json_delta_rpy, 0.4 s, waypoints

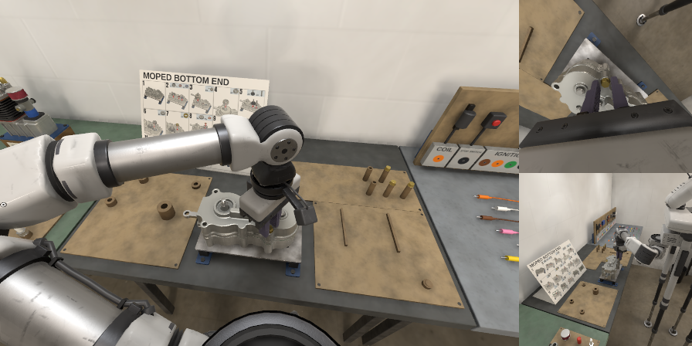R 515 21 969, -1 0 -100, -81 59 1, 21. Base. Camera 251 10 1388, 70 8 -71, 12 -99 0

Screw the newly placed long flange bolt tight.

{"arm": {"position": {"x": 0.1, "y": -0.1, "z": 0.1}, "rotation": {"roll": 0.1, "pitch": 0.0, "yaw": 30.6}}}
